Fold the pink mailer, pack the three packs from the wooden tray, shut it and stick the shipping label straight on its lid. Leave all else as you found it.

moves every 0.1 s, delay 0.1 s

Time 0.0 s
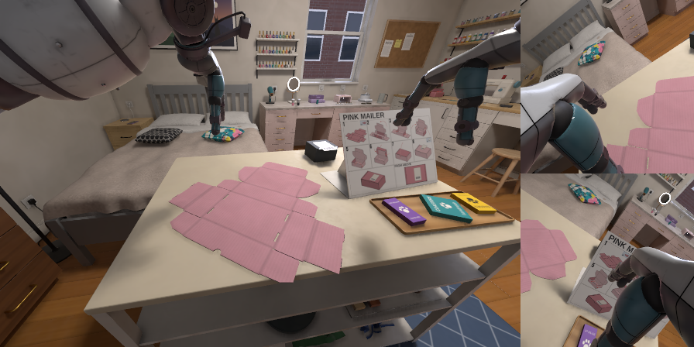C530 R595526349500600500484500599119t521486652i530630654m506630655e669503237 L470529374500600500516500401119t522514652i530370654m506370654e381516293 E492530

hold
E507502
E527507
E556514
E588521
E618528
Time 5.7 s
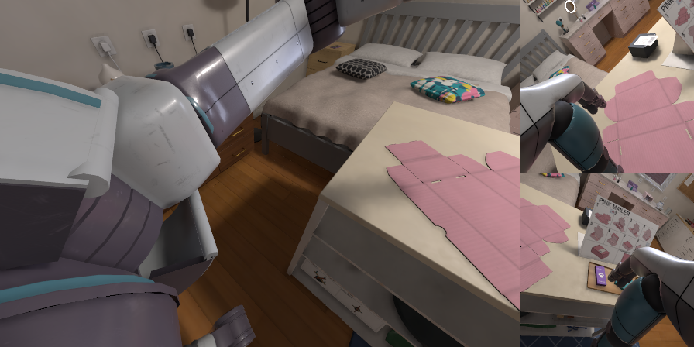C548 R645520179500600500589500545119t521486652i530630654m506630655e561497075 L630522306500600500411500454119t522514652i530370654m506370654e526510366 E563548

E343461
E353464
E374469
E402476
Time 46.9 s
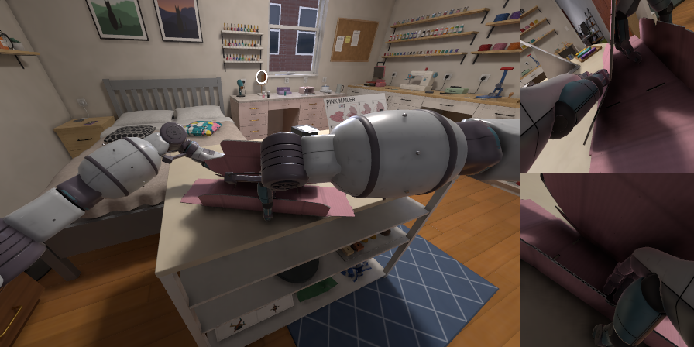C532 R505590350499600504502496600052t521522653i530598654m506593654e620525307 L466599390524597499403523490035t569372592i538323620m506311626e374574298 E501532

Ri499503501 L502504511504507500500t521512504
Ri499502501 L506497521505510497500
Ri499501501 L509494527504511496500t522513502
Ri499501501 L509493530503511495500t508506503
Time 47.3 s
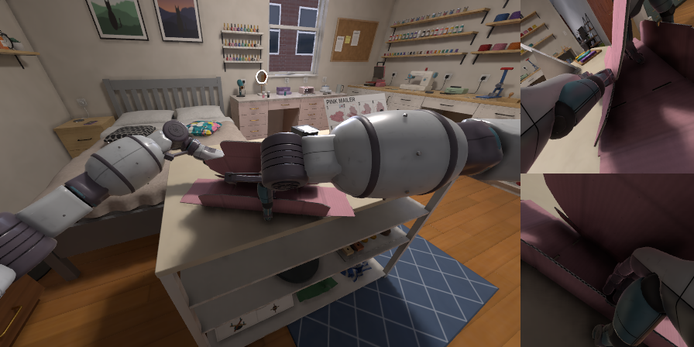C532 R505590350499600505502495600052t521522653i530597655m505593654e621525307 L467598393525597498403525493038t575375594i538323620m506311626e379574301 E501532

Rt500494502i499500501 L509492530503510495500t501502503
Rt501495501m501506502 L508492528502508496500t496497499
Ri500499500 L506496524501504498500t496498500e526487518
Rt501495501 L504500520t496498499e518488512
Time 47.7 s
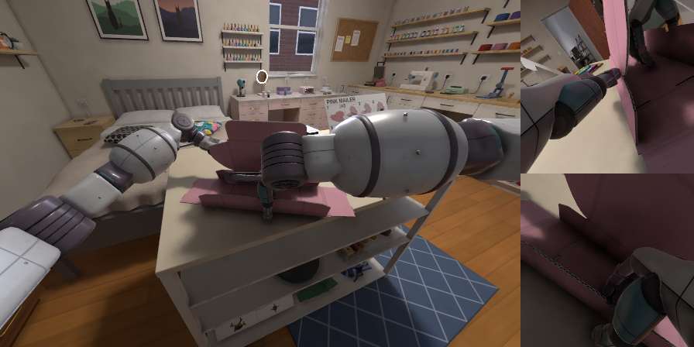C532 R505590351499600504502496600052t521522654i530596655m506592655e621525306 L471593405534594496406534508045t586381597i538323620m506311626e394571311 E501532

Rt501496501i500499500 L502500518t495496498e515489511
Ri500498500 L499500517t495495496
Rt501497500i500497500m500506502 L488499517500499502500t493495497
L475497517500498503500
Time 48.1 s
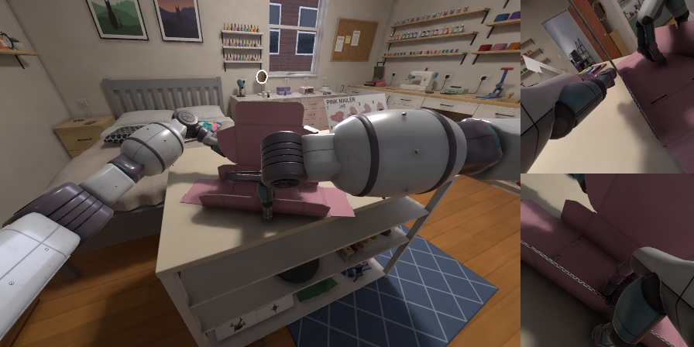C532 R506590351499600504502497600052t521522654i530596655m506593654e621525307 L472592411534594496407534510041t581378595i538323620m506311626e401567316 E501532

Rt501497500i500496500 L466496516501497503500t495497500
Rt502498500 L463495514501496504500
Ri500495500m500507502 L461493510500494505500e484486496
Rt502499500 L462488506500491504500e474488490
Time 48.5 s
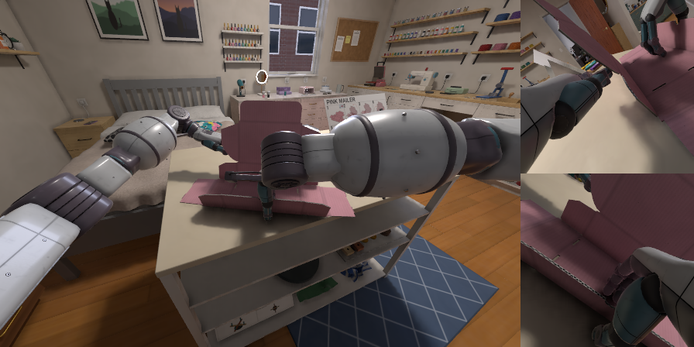C532 R506590351499600504502496600053t521521654i530596655m506592654e621525306 L459589417530595498405530506036t574373592i538323620m506311626e401561317 E501532

Ri499494500 L462483498500487504500t500500499e460494480
Rt502500500 L466481492500486503500e456497476
Ri499493500m499508503 L480488494500491502500t499499500
L494498499
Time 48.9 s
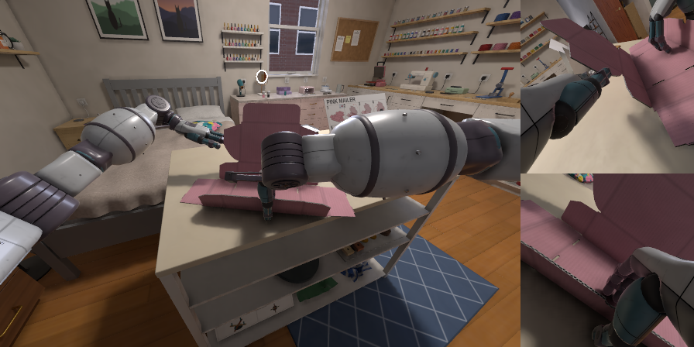C532 R506590351499600504502496600053t521521653i530596655m506592654e621525306 L443581416524597503404525490035t573372592i538323620m506311626e386558310 E501532

Rt503500501i500492500 L501504503499500500500
Rt503501501i500491500
Ri500491499
Rt503502500 Lt501501500i500501501
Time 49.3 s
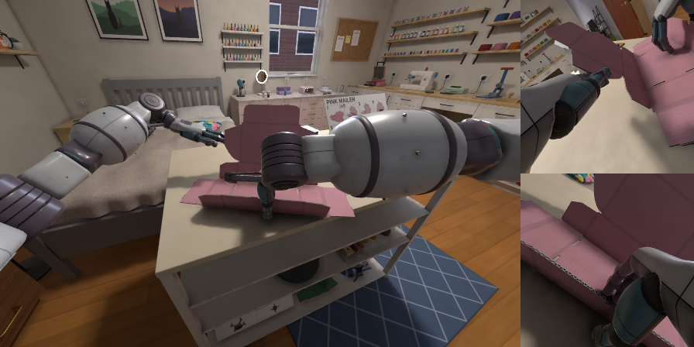C532 R505590351499600504501496600052t521521653i529595655m506592654e621525306 L442580415524597503404524487035t573372592i538323620m506311626e384558309 E501532

Ri500490499m500508502 Lt513511507i498508509m500504505
Rt503502500 Lt527544528i496522521m500518516
Rt503503500i500489499m500509502 Lt514581549i494533526m500533523
Lt470607555i495532522m500548522
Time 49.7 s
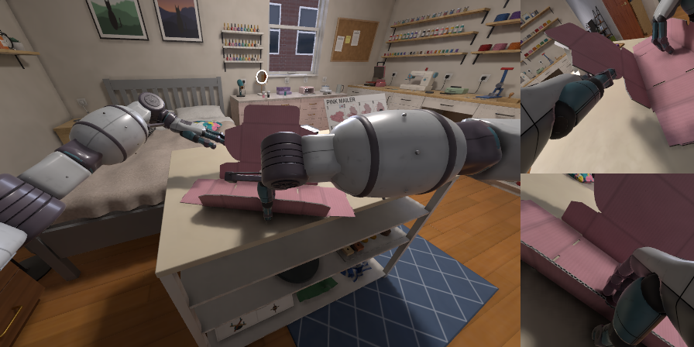C532 R505590351499600504501496600052t521521653i530595655m506592654e621525306 L442580415524597503404524487037t580377595i537327625m506313628e384558309 E501532

Ri500488499 Lt432601536i496522512m500538514
Rt503504499i500488498 Lt434565514i498516507
Ri500487498 Lt464534498m500511501
Rt504505500 Lt487514497
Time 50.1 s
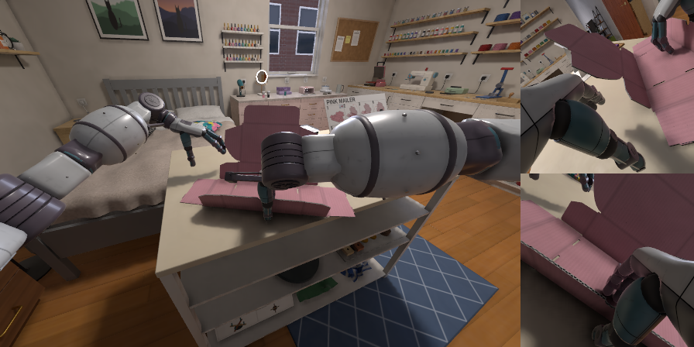C532 R505590351499600504502496600053t521521653i530595655m506593654e621525306 L442580415524597503404524487110t550492656i530363650m506363654e384558309 E501532

Ri500487498 Lt493506498
Ri500486499
R501516499t500503500i500494499m500500501 L500503499t496497501i500507501m500503500
R501503499t499504500i500498501m500497501 L501501489500500500500t498494501i500511501m500506500
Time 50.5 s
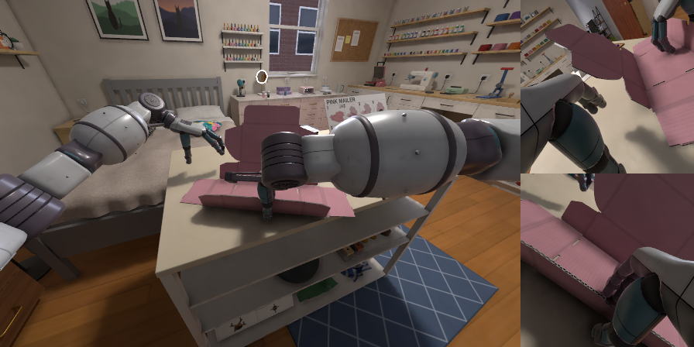C532 R505590351499600504502496600048t522524653i530589654m506594654e621525307 L442580415524597503404524487119t523514652i530370653m506370654e384558309 E501532

R502492498498501499500t499504500i500497501m500496501e499491499 L501499479501500500500t499491501i500513501m500509500
R502487494505503499500t499504500m500495500e498487499 L501497473t499489500i500511500m500510500
R501485491512505499500t500504500i500495500m500494500 L501494471501500499500t500489500i500510500m499511500
R501489489516506499500t500504500i500494500m500494500 L501495472501500499500t500489500i500510500m499511500
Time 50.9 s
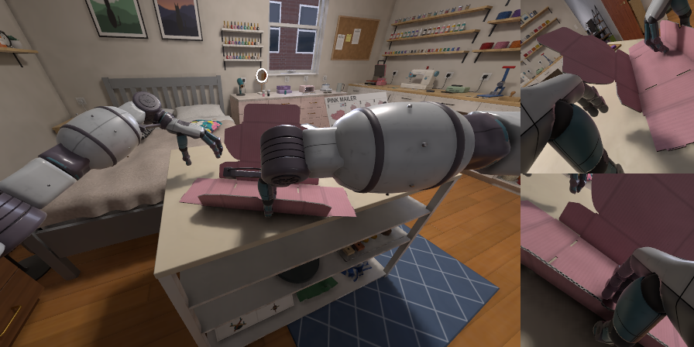C532 R506587349500600505503495600040t522528653i530587655m506590655e621522305 L442579407523597505404524487102t521504653i530384654m506379654e376560302 E501532

R501494491515505498500t500504500i500494500m500495500 L501497474501500499500t500489500i500511500m500511500
R501498494510504498500t500504500i500494500m500494500 L502498474t500489500i500511500m500511500e480503481
R500500497505502499500t499504500i500494500m500494500 L502497474501501499500t500489500i500511500m500511500e480501480
Rt499504500i500494500m500494500 L501496473t500489500i500511500m500511500
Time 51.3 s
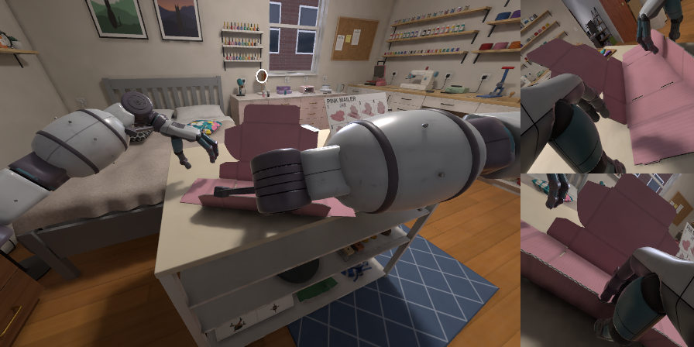C532 R507583346502597524510476597030t522532653i530581655m506584655e618521307 L443577397524597506404524488079t521492653i530396654m506391654e367562294 E501532

Rt500504500i500494500m500494500 L501497473501500499500t500489500i500511500m500511500
Rt500505500i500494500m500494500 L502497473t500490500i500511500m500512500
Rt500505500i500494500m500494500 L501497474t500491500i500511500m500512500
Rt500505500i500493500m500494500 L501497474501501499500t500491500i500512500m500511500
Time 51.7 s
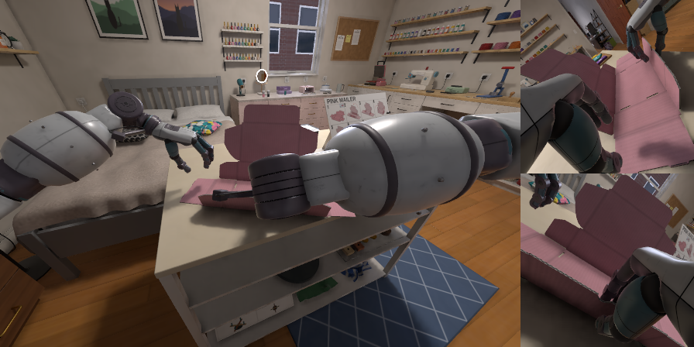C532 R507583346503596527511473596018t521536653i530574655m506577655e617521307 L444575386524597509404525488052t521479653i530410654m506405654e359563285 E501532

R501501500t500505500i500493500m500494500 L501496473t500491500i500511500m500511500e484498481
Rt500505500i500495499m500494499 L502496473t500490500i500505500m500511500e484496480
Rt500505500m500494499 L501496473501500500500t500490500i500504500m500505500
Rt500503500 L501496474t500494500m500505500
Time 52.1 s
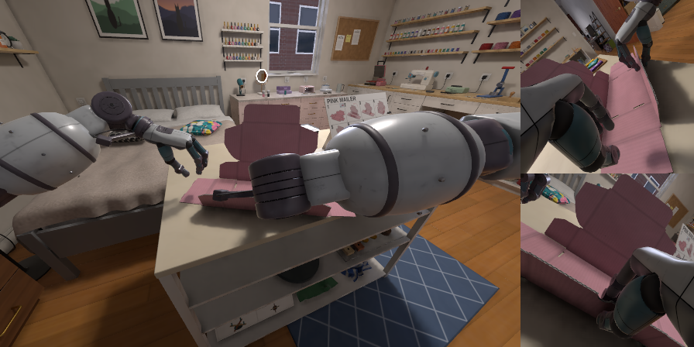C532 R507583346503596526511473596003t522543653i530565655m506569655e618521307 L444573373525596510404526489025t521467653i530424655m506421654e353562277 E501532

Rt501511496i500491497m500498498 L501496474501501499500t500495498i500506498m500502499
Rt503523491i499482493m500494497 L502497474t500501500i500501500m500501500
R500500502498500500500t504535484i498474488m500490494 L502497473t500498500i500499500m500501500
R500499505491499501500 L501496473501500500500t500494499i500502500m500502500
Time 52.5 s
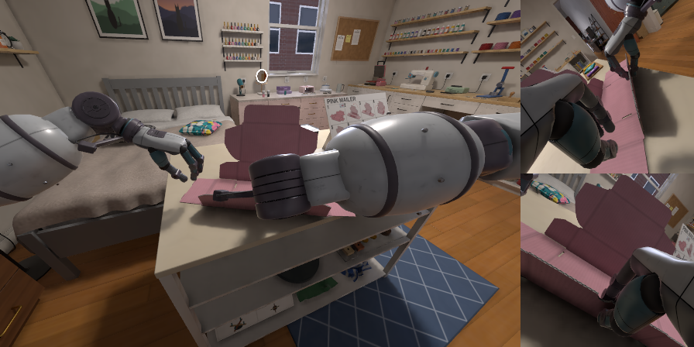C532 R507584346503596526511473596000t522545653i530564655m506566654e617521307 L445572364525596512404526490013t522460652i530428654m506425654e347561269 E501532

R500498507485498501500t504535484i498475488m501490495e506496495 L501496473t501484496i500510497m500505498e487492479
R500497508482498502500e506495495 L502497473501500499500t500500501i500499500m500500501e488492480
R499496506484496502500e506497496 L501496474501501499500t500504502m500498501e489493480
R498499499490493501500e506501496 L501497474i500493502e490494481
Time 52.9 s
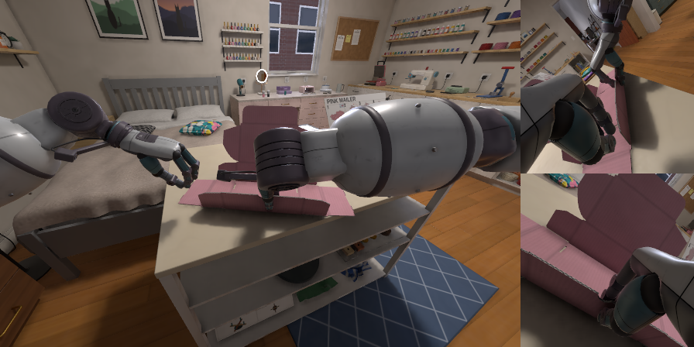C532 R507583348501600509509491599000t522546653i530563655m506564653e619520306 L446569351525596514404527490000t522451651i530433653m506428653e342558261 E501532

R497502495496493501500 L501496474m500499500e489492479
R498506495499496500500 L502496473501500500500
R499508498500499500500 L501495473
R499510499 L501496474501501499500
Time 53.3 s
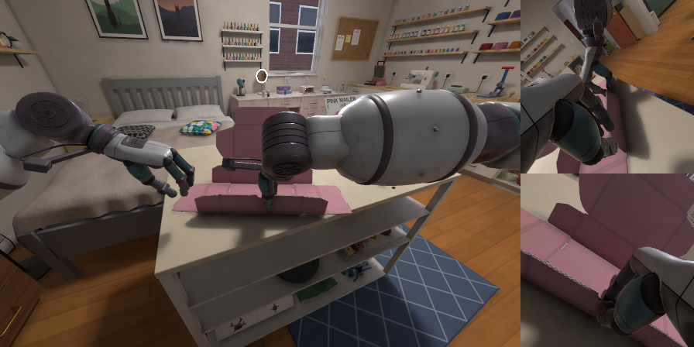C532 R506583347500600500502500600000t522546653i530563655m506564653e621520304 L446568341525596515404527491012t522458653i530426655m506425655e338555252 E501532

R499512500 L501498478
R500512500 L501500489
L500501498
hold
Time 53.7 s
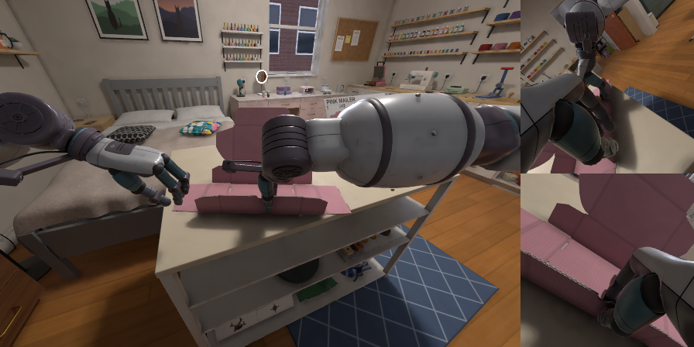C532 R506584347499600501502499600000t521546653i530563655m506564653e621521305 L447566332526595517404528492013t522458654i530426655m506426655e335552245 E501532

hold
hold
hold
L500501503
hold
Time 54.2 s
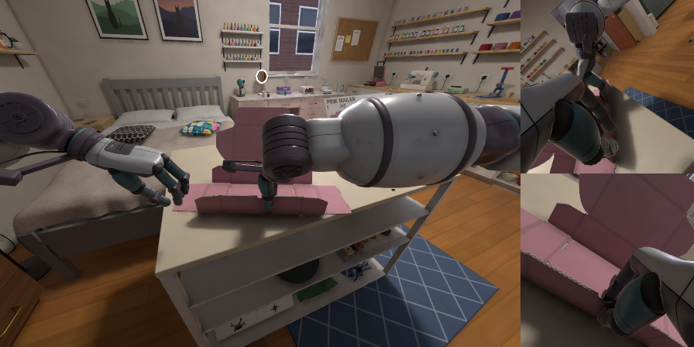C532 R506584347499600501502499600000t521546653i530563655m506564653e621521305 L447566331526595516404528492013t522458654i530426655m506426655e335552245 E501532

hold
L499501502
hold
L500503502
L507517503506500497500
L514536504513500494500
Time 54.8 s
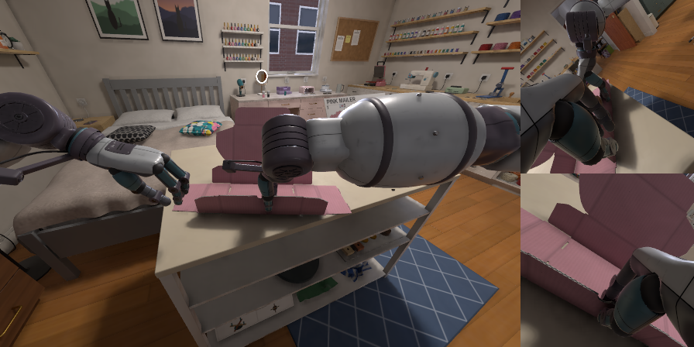C532 R506584347499600501502499600000t521546653i530563655m506564653e621521305 L447567332526595516404528492013t522458654i530426655m506426655e335553246 E501532

L518547505516499491500
L518549506517499491500e496505481
L508535515513500493500
L494517527
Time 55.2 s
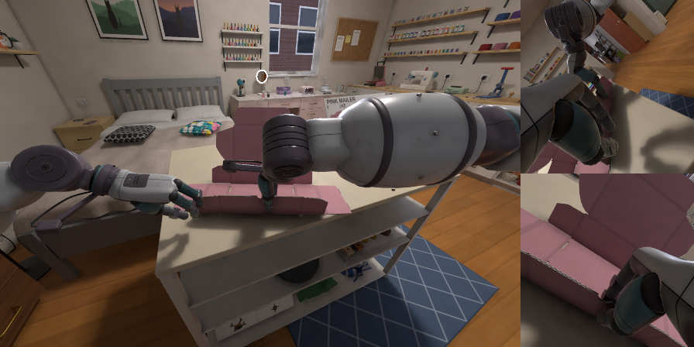C532 R506584347499600501502499600000t521546653i530563655m506564653e621521305 L454583334535587535408538498013t522458654i530426655m506426655e333555238 E501532

R499512501 L491504536496500499500
L497501539487500501500
L508499538483499503500
L516498534482498506500e526511556
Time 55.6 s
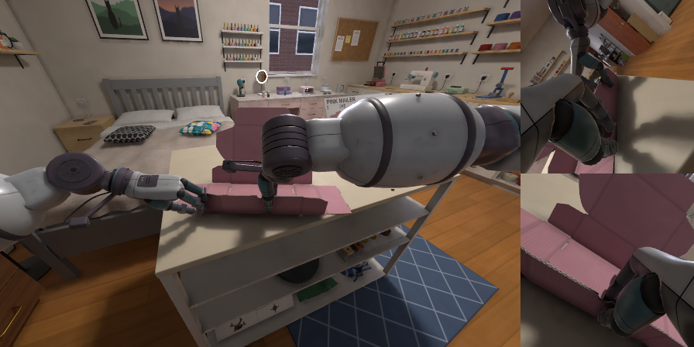C532 R506584347499600501502499600000t521546653i530563655m506564653e621521305 L452587347538587533409541497013t522458654i530426655m506426654e337562247 E501532

L522498527482498508500e528504556
L526497521482499508500e529500553
L532498513487499510500m500499500
L538498507494499512500
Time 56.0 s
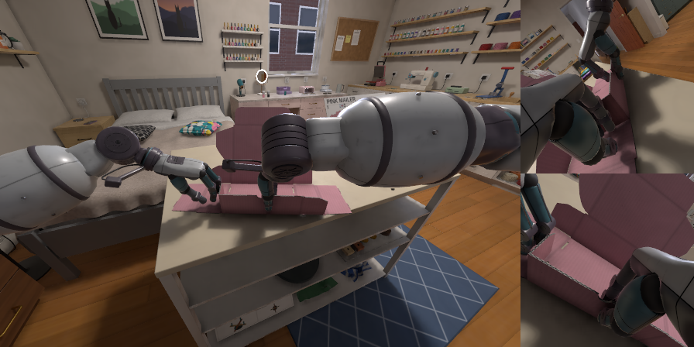C532 R506584347500600501502499600000t521546653i530563655m506564653e621521305 L460586357530595509406531487012t522458654i530426655m506426654e348566270 E501532

L539499496498499510500
L535500486
L522501487
Le501497502
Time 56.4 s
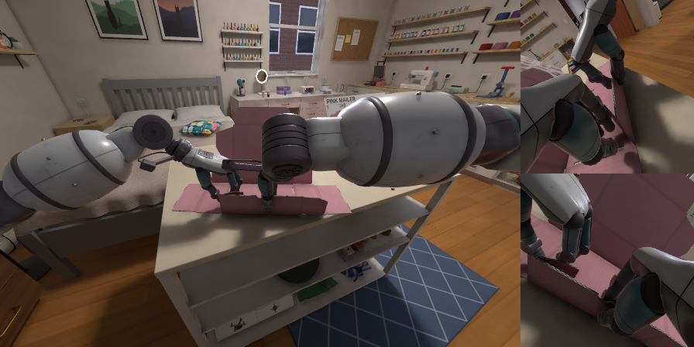C532 R506584347499600501502499600000t521546653i530562655m506563653e621521305 L475585356517598502403518484013t522458654i530426654m506425654e357564283 E501532

L501501500500500500500
L499501501
hold
Li501499500
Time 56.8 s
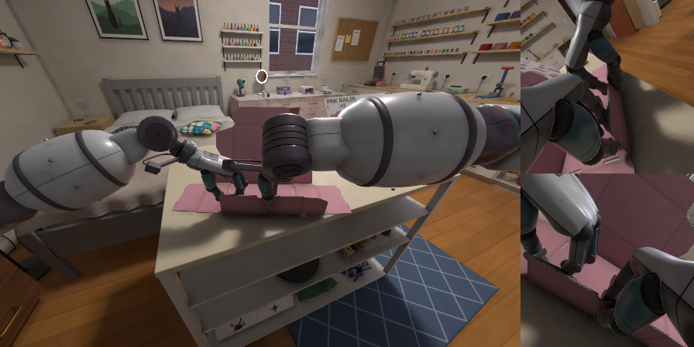C532 R506584347499600501502499600000t521546653i530562655m506563653e621521305 L477585354517598503403517484013t522458654i530426655m506425654e357563284 E501532

L495502505
L482502512500500498500
L468500517500500497500
L456495517501499495500
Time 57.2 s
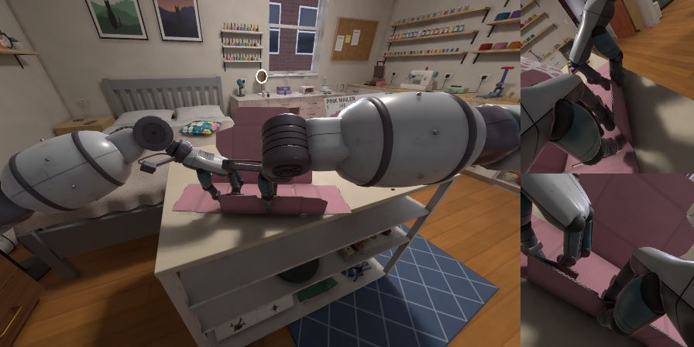C532 R506584347499600501502499600000t521546653i530562655m506563653e621521305 L474585356518598503403518484013t522458654i530425655m506425654e356564282 E501532

L452492516501498493500i499501500e480497473
L452491517501497490500
L455494522502498487500
L458499528503499484500
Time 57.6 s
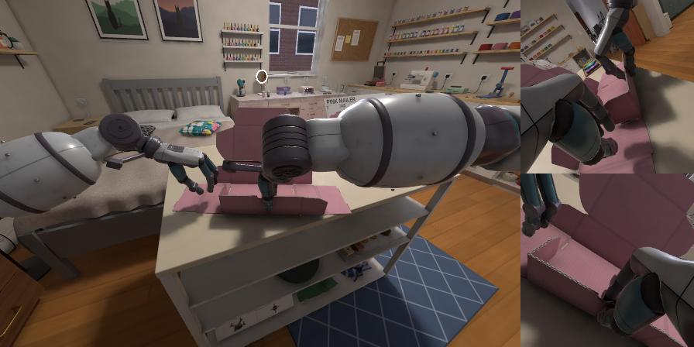C532 R506584347499600501502499600000t521546653i530563655m506564653e621521305 L456582362528596505406529482013t522458654i530425655m506425654e349564272 E501532

L465503534503500483500
L475505542502500485500e512518511
L486507549502500487500e521517524
L494506554502500489500e529517533
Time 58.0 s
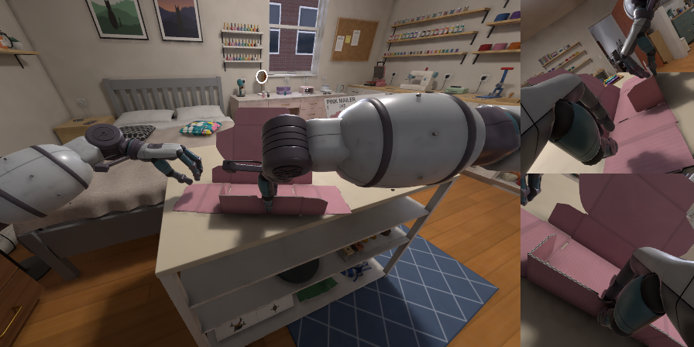C532 R506584347499600501502499600000t521546653i530562655m506564653e621521305 L441581378551585510416552483013t522458654i530426655m506425654e350571270 E501532

L500508555502500491500e534516538
L506508552502500492500e537513538
L514508543501499493500e534511532
L526508527501498495500e524510520
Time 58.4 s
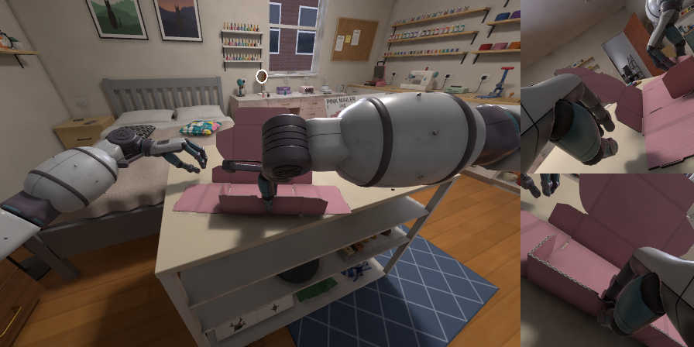C532 R506584347500600501502499600000t521546653i530562655m506563653e621521305 L441583399563577512425564485013t522458654i530426655m506425654e363577284 E501532

L532508510501497497500e511510507
L527507494
L516505481501498500500
L503504471
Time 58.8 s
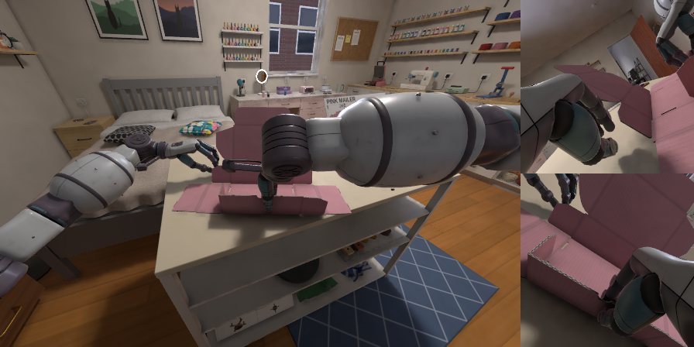C532 R506584347499600501502499600000t521546653i530562655m506564653e621521305 L451585402566574514428567484013t522458654i530426655m506425654e369581289 E501532

L497502466502499500500e474504468
L500502463504500499500e474503467
L509502463506501500500e478502471
L519501467506500503500i501500500
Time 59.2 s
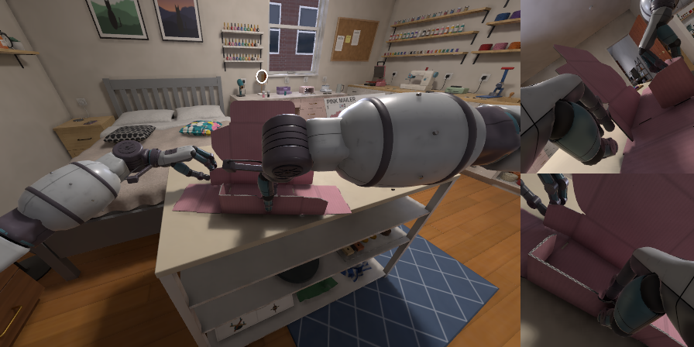C532 R506584347499600501502499600000t521546653i530563655m506564653e621521305 L452586387565574519428568486013t522458654i529426655m506425654e359583276 E501532

L526500474505500507500
L529498483504499512500
L528497491504498516500
L526497496505497517500
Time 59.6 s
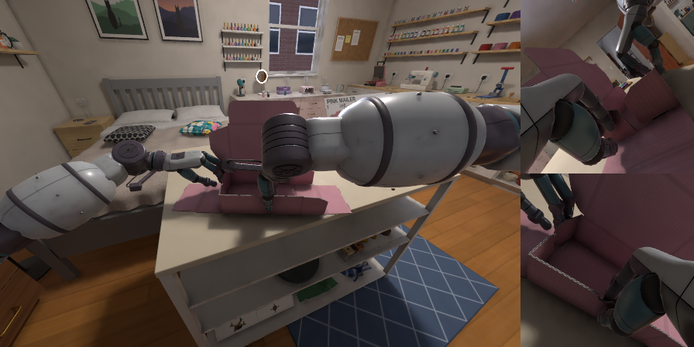C532 R506584347499600501502499600000t521546653i530562655m506563653e621521305 L461585378557578525421560490013t522458654i530426654m506425654e354580271 E501532

L524498499503497518500e503471519
L521499502500497518500e508470524
L520499506498496516500
L523502512498497510500
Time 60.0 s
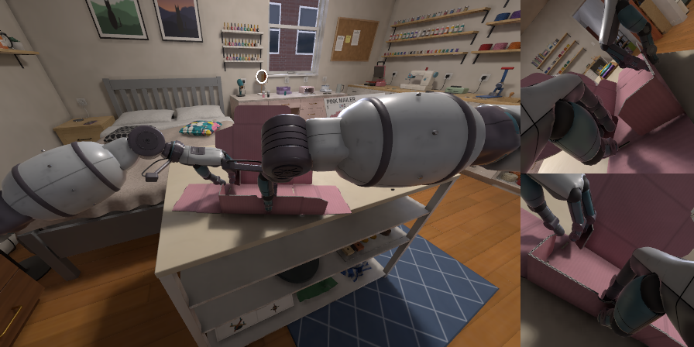C532 R506584347499600501502499600000t521546653i530563655m506564653e621521305 L471584377531590530408536487012t522458654i530426655m506426654e355568279 E501532

L522503515498499505500m500498501
L513503510499500502500
hold
hold
